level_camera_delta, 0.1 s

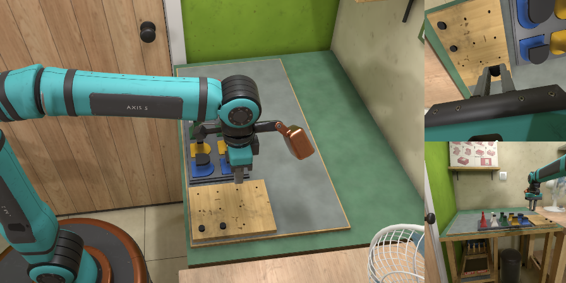R 33 723 605, 0 100 0, -10 0 99, 20. Base. Camera 823, -3 71 70, 100 4 0

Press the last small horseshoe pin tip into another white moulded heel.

R492490563501500500480 B500500500
